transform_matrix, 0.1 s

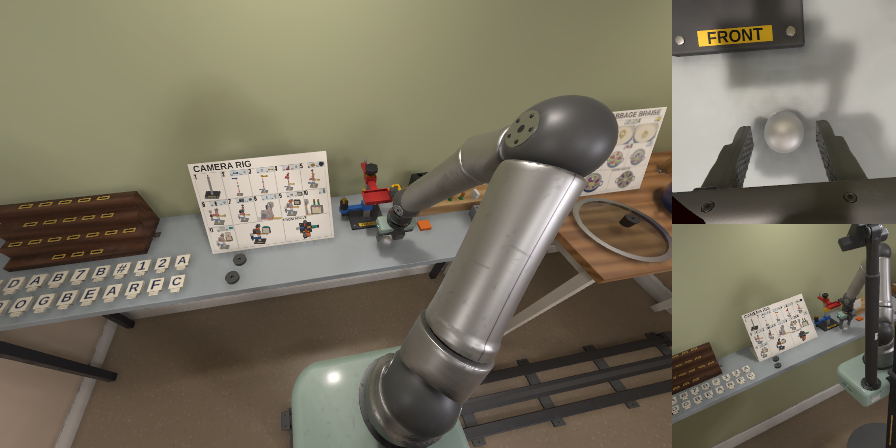R 485 -124 47, 26 0 -97, 1 -100 0, 54. Base. Camera 9 137 720, 64 -11 -76, -17 -99 0
matrix: 0.967 0.013 0.255 0.485 0.013 -1.000 0.002 -0.124 0.255 0.001 -0.967 0.047; gripper: 0.054
base: 0.000 0.000 0.000

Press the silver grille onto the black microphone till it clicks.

matrix: 0.966 0.012 0.256 0.485 0.012 -1.000 0.001 -0.124 0.256 0.002 -0.967 0.029
